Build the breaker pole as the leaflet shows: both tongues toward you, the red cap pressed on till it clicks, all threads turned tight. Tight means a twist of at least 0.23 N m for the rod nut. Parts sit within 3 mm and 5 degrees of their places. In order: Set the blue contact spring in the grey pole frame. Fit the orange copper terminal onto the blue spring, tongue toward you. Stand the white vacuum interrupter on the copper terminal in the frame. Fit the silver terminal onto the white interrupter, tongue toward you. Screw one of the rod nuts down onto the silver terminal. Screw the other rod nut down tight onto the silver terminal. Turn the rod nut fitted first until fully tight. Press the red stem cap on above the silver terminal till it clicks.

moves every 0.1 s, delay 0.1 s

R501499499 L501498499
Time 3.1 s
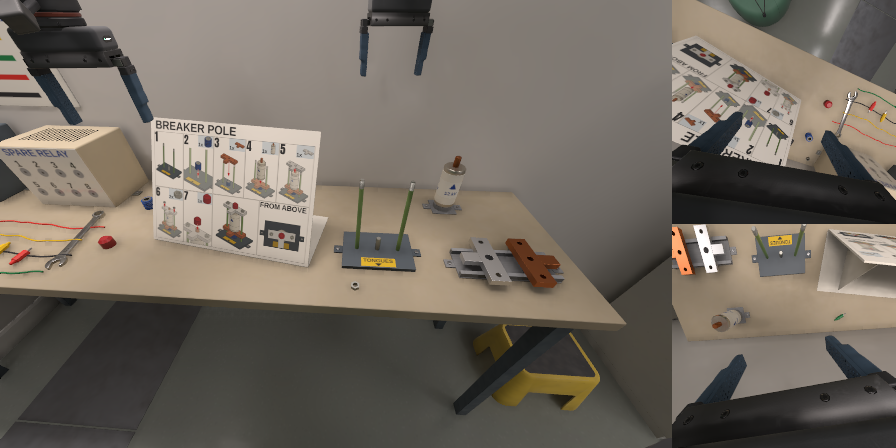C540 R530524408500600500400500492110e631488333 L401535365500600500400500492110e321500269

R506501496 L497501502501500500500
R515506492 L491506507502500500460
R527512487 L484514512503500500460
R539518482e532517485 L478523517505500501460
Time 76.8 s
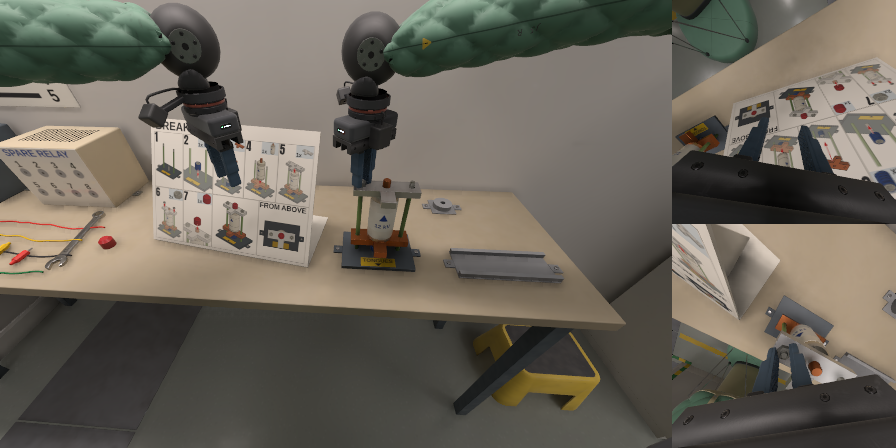C540 R513563360500600500590500544016e633484329 L447561360500600500428500570042e335504301

R501499499500556500500
R501499499500557500500e488477491
R501499499500556500500
R500499499500556500500e485477490
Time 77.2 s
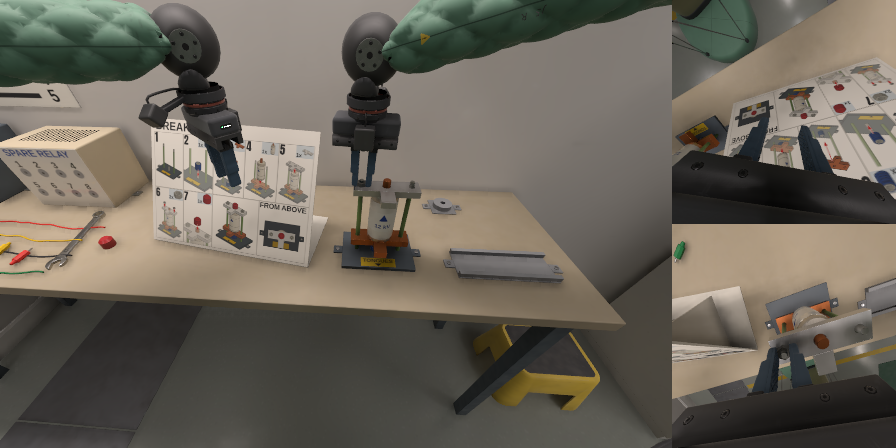C540 R513563360500600500593500462016e629474323 L447561360500600500428500570042e336504301

R500499499500556500500
R500499499500553500511e483476490
R501499499500539500500
R501499499500522500500
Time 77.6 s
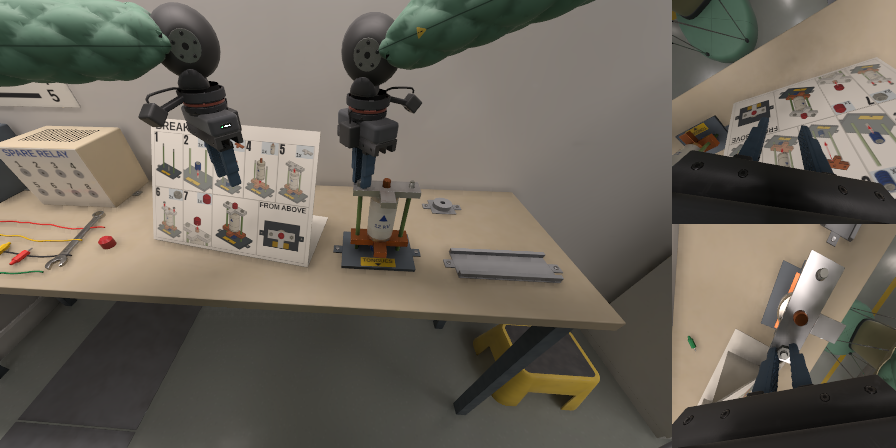C540 R513563360500600500543500410017e624464317 L447561360500600500428500570042e336504301

R501499499500509500500
hold
R501498498500500500500
hold
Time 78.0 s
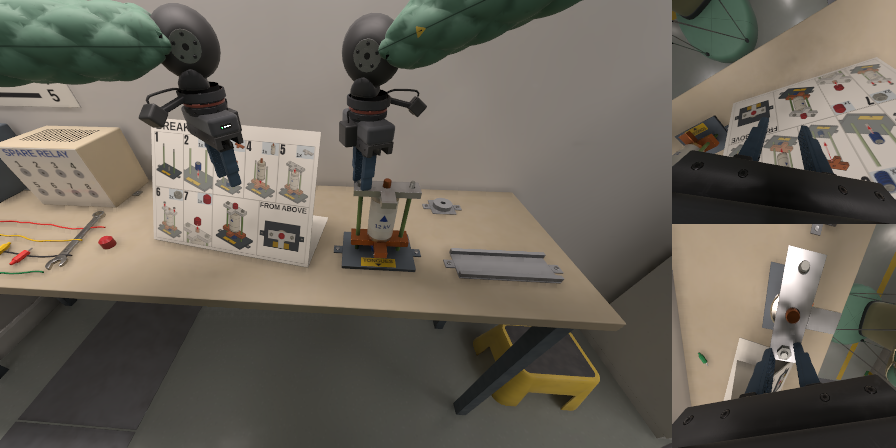C540 R513563360500600500535500406027e623462316 L447561360500600500428500570042e336504301

hold
hold
R502491499 L493500504
R504483499 L484502508500500500489
R513482496500499500500 L471506507
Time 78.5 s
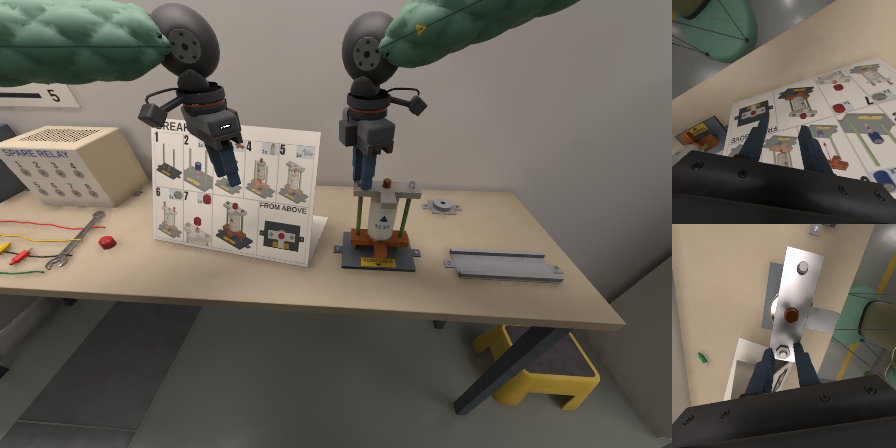C540 R513561359500600500535500406027e624462315 L445561362500600500428500570042e334506300

R525486492500497500500e528516493 L460510502e480518480
R538488490500494500500e545531492 L453513495e475521471
R548491489500491500500 L452513489e474523466
R554495488500488500500 L450513491e476524466
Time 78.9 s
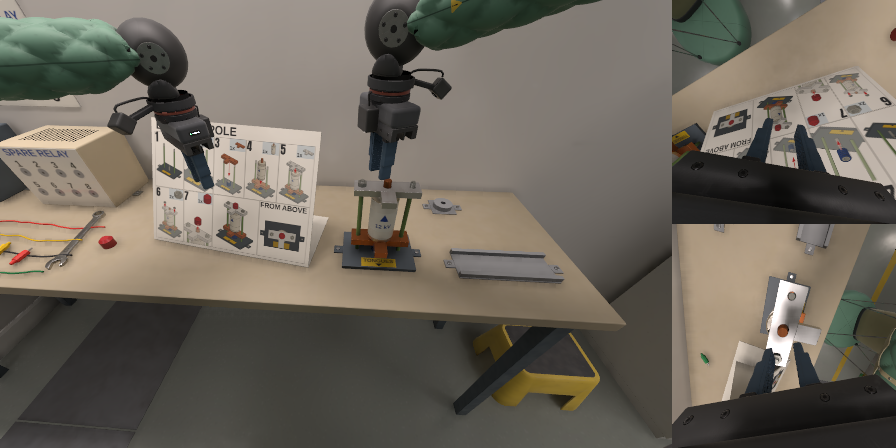C540 R526555357500600500541500409027e643471308 L427566362501600500428501570031e323515286

R555498488500486500500 L448510498e479523468
R555504489500484499500 L447508508500498500500e484519474
R555508490500483499500 L447506516501495500500
R555509490500483499500 L450504522502488499500
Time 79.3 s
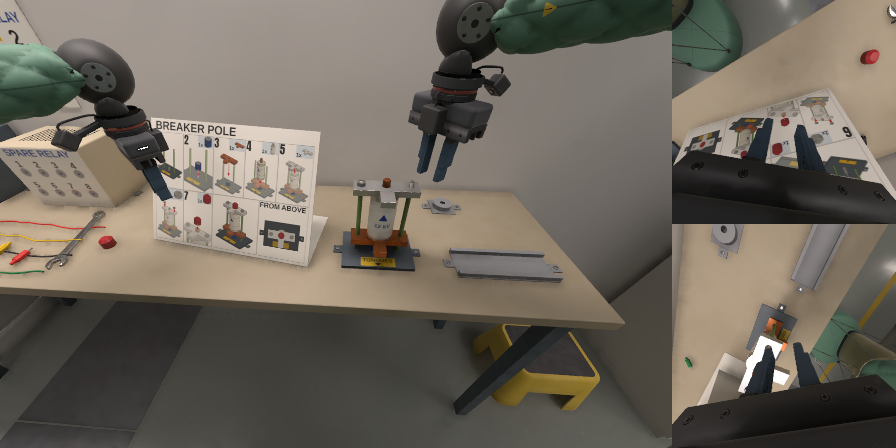C540 R549556352500600501560501420027e664488295 L403571364501600500427501568031e314524272

R556511489500482499500 L452504526504481498500
R556509489500483500500e538551466 L453504530506476498500
R555507487499484500500 L454505532507473498500
R552504487500486499500e529559471 L456505535507470498500e500504499
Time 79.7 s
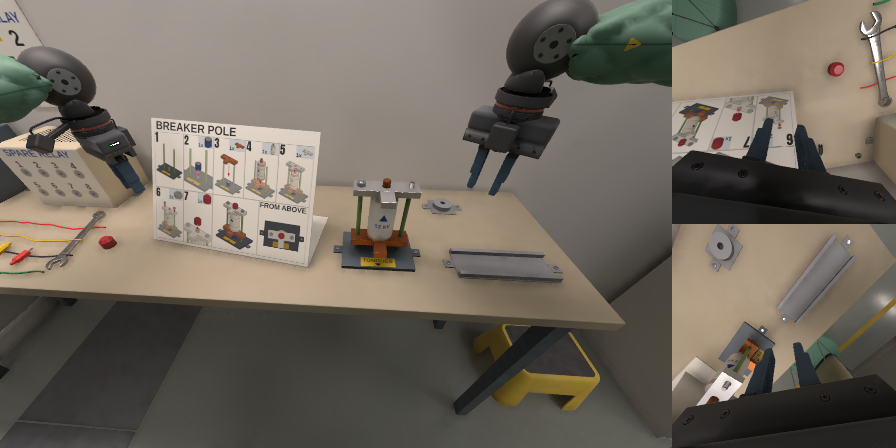C540 R573560347499600500578501438027e682512278 L382574376504600507410500544031e310530266

R548502489500489499500e523562476 L458506538508467498500e501501505
R538501492500493499500e514545482 L461507541509466500500e503500511
R527500494500496499500 L462510544510464501500e505499516
R513498496 L467514547510464502500e509497526
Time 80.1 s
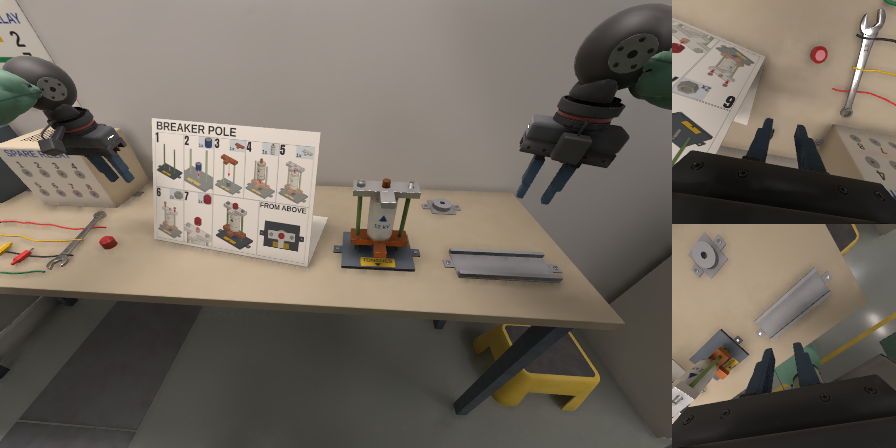C540 R591562343499600500586501450027e690534268 L363578393499598520400500496031e311530269

R504498498 L472516548510465503500e512497533
L478519549509466504500e516496540
L484522549508467504500e521494547
L490524548507470505500e525496552
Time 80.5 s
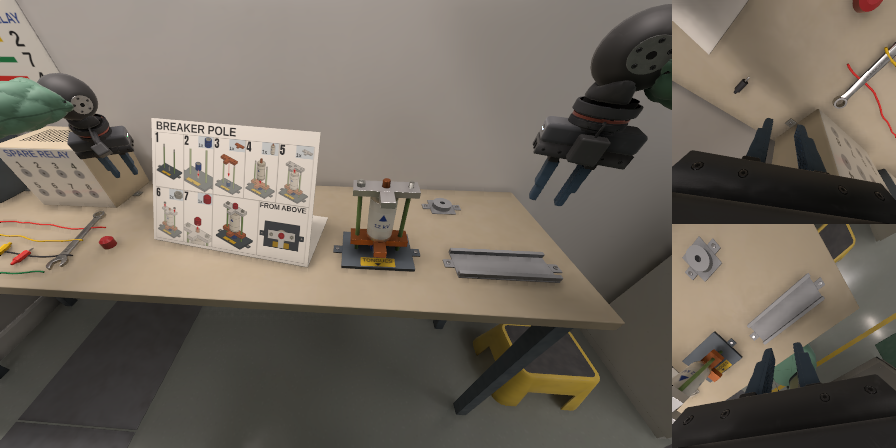C540 R593561343500600500587500450027e690535267 L352586414482595527416500446031e317528283

L495526545506473506500e528500554
L497528540505477505500e529504552
L499526531504483504500e525507542
L499520520503489503500e519507531
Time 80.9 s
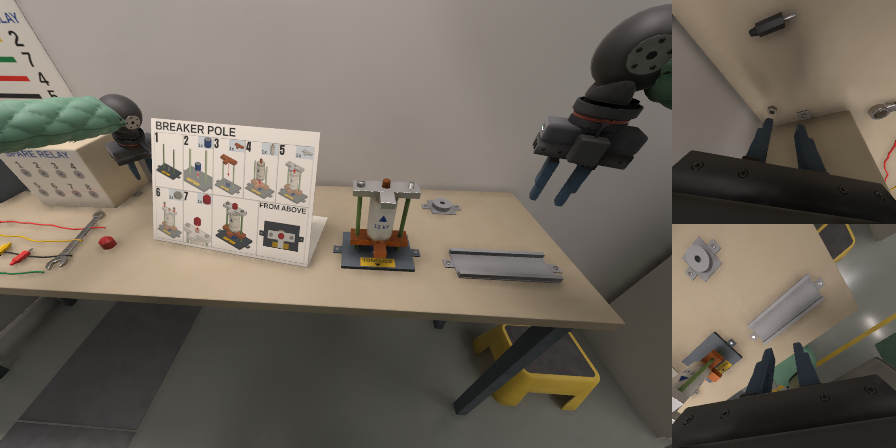C540 R593561342500600500587500450027e690535267 L348599432466591524441499419031e327529302

L499512510502494501500
L499505503
hold
hold
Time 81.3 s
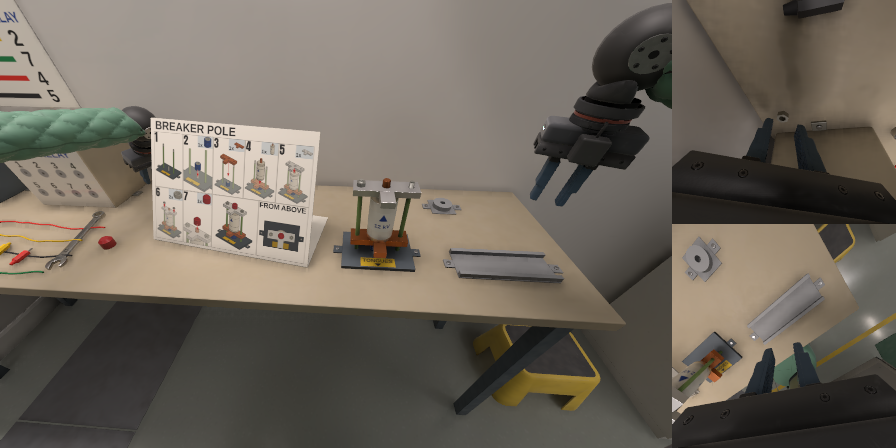C540 R593561342500600500587500450027e690535267 L348604436463590523448500414031e329530305

hold
hold
hold
R499498499 L500499499
hold
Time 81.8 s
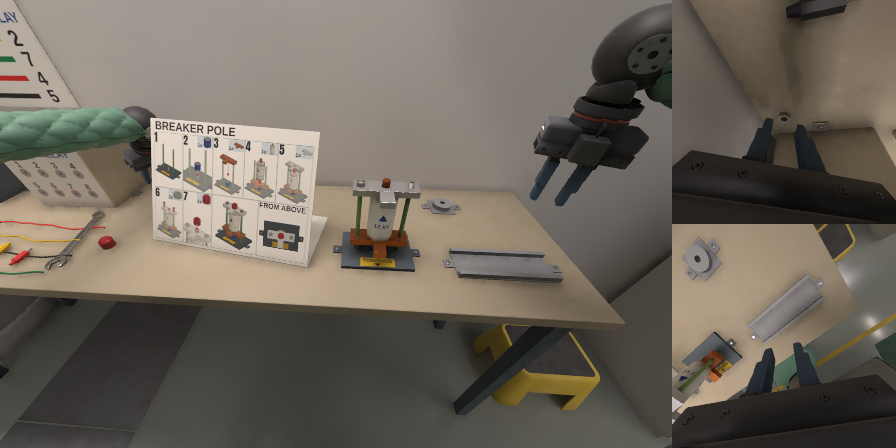C540 R593561342500600500587500450027e690535267 L348604436463590523448500415031e329530305

R499498499
hold
hold
L499506501500499501500
L497512502
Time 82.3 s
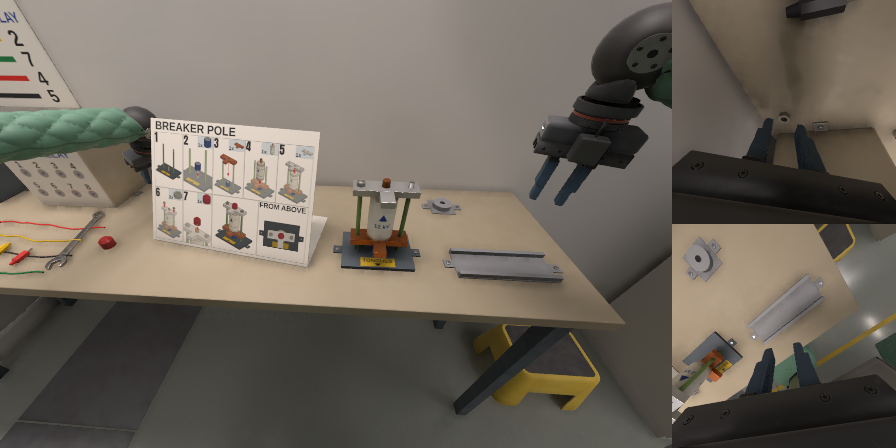C540 R593561342500600500587500450027e690535267 L348604437463590523448500415031e330531306

L496513502
L495509501
L497504500
hold
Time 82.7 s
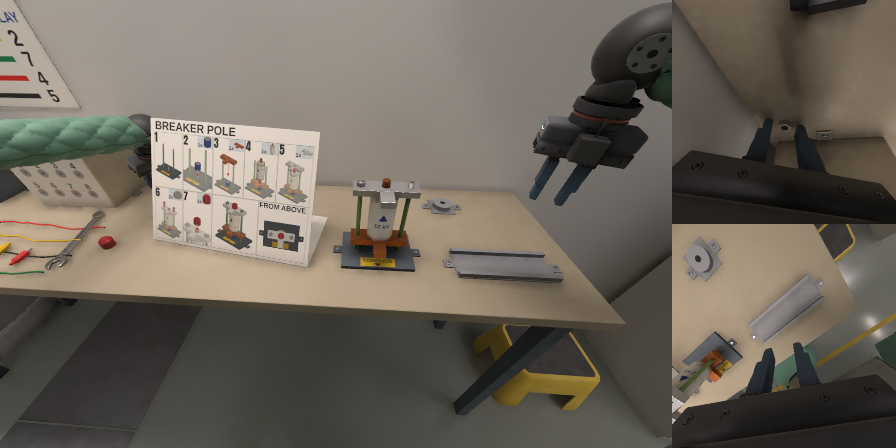C540 R593561342500600500587500450027e690535267 L346610438462590522449500414031e330533307

hold
L500499499500500500469
hold
hold
hold
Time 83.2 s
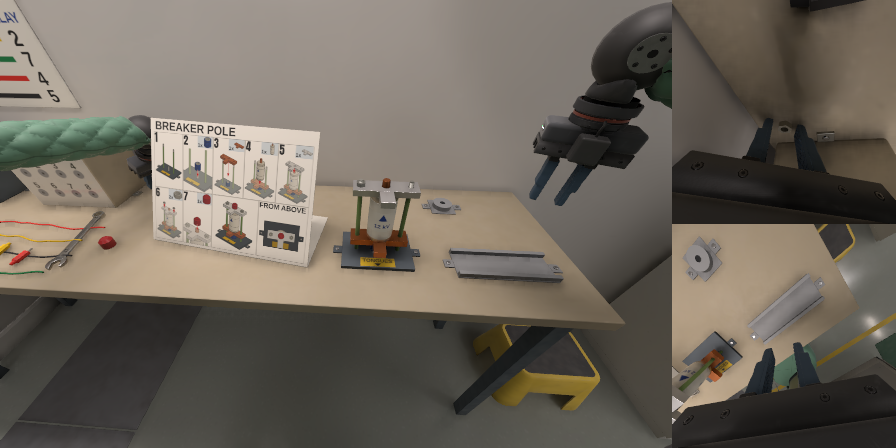C540 R593561342500600500587500450027e690535267 L346610438462590522449500414016e330533307

hold
hold
L499494499
L499487499
L500481499e504493503
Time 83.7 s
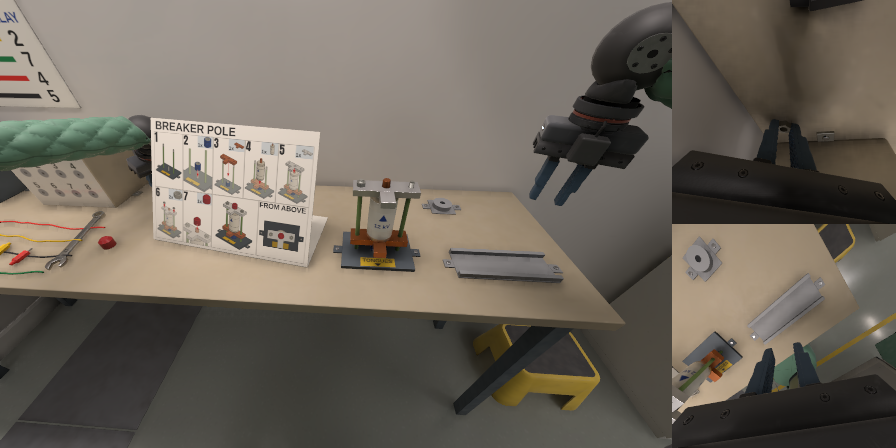C540 R593561342500600500587500450027e690535267 L346609438462590522449500414016e330532306

L500480499
L500484499
L500493499
hold
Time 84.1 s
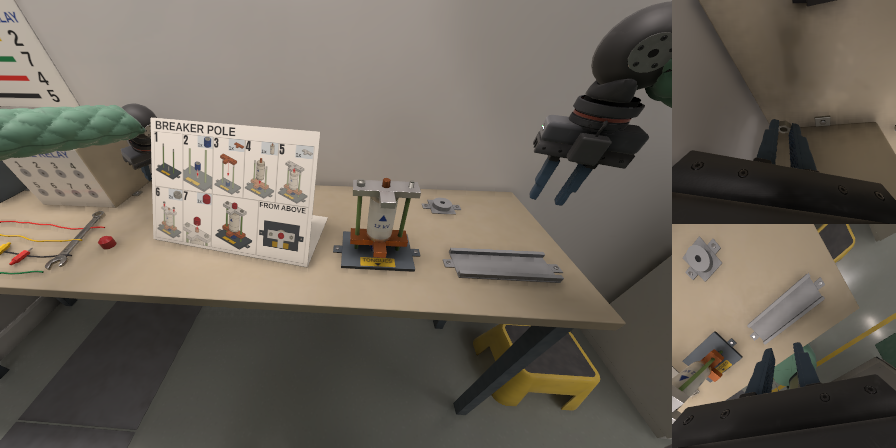C540 R593561342500600500587500450027e690535267 L346602438462590522449500414016e330530306

hold
hold
L499488498
L499477496
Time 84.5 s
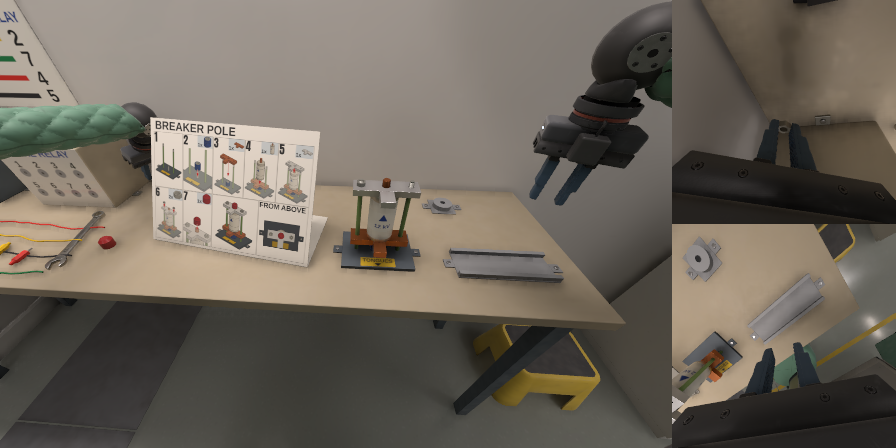C540 R593561342500600500587500450027e690535267 L346602438462590522449499414016e330529305

L500464493e501489498
L500453491e501484496
L501446488e501482495
L503444485e500482492
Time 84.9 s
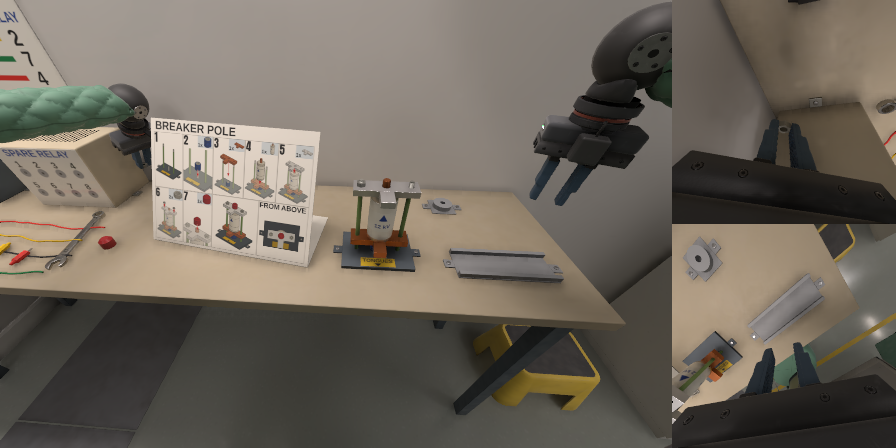C540 R593561342500600500587500450027e690535267 L346585435462590523449500414016e328522301

L507444482e500482492
L510444480e500482491
L514448478e502482494
L519450477e502483493
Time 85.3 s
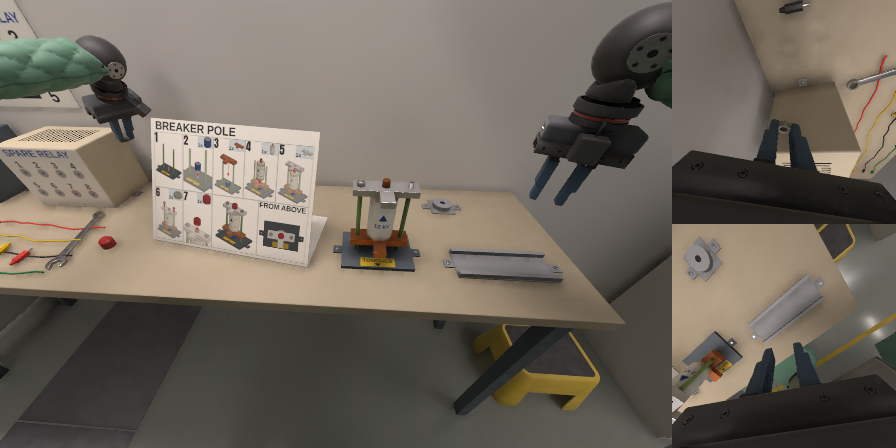C540 R593561342500600500587500450027e690535267 L350561427462590523449500414016e327514295

L526454475e503484495
L533459473e504484496
L539467471e505485499
L544476471e506487502
